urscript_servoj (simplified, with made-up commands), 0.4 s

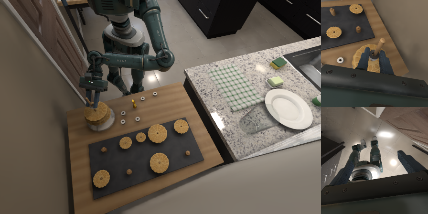R joints -15 134 55 138 -39 78 -110, 234 -169 364, 0 0 -100, 0 -100 0, 110. L joints 52 46 -66 113 17 -84 -103, 552 237 159, 73 22 -65, 29 -96 0, 24. Torso joints 491. Base. Camera 709 637 758, -45 -17 -88, -47 88 7
right: servoj([-0.2613, 2.3318, 0.9586, 2.4124, -0.6792, 1.3545, -1.9220])
right: rq_move(0)
left: servoj([0.9123, 0.8115, -1.1440, 1.9753, 0.2955, -1.4599, -1.7993])
left: rq_move(199)
set_torso([0.491])
set_base([0.000, 0.000, 0.0000])

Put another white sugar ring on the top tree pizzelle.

left: servoj([0.8548, 0.7975, -1.1826, 1.9215, 0.2209, -1.3945, -1.7624])
left: rq_move(176)
set_base([0.000, 0.000, 0.0002])
